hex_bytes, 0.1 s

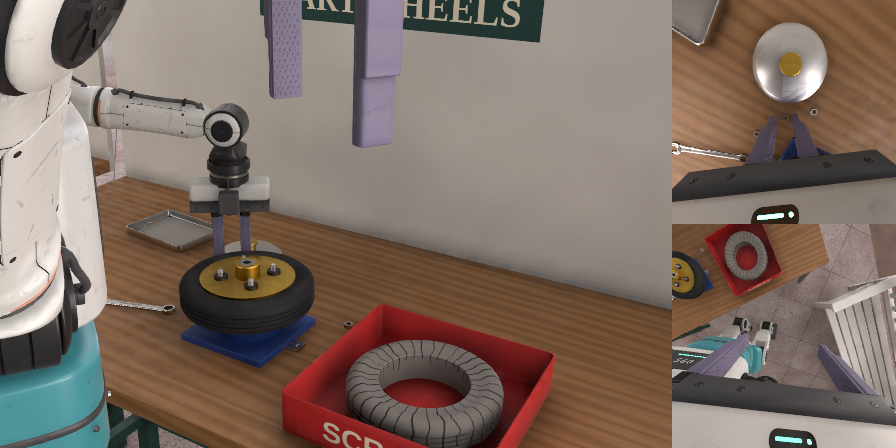R -7 128 522, 0 100 0, 44 0 -90, 128. L -170 587 1180, 0 100 0, 100 0 7, 28. Base. Camera 620, 0 39 92, 100 -1 0

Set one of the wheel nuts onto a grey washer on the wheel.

800800800800800800000800800855800800800C73800800800
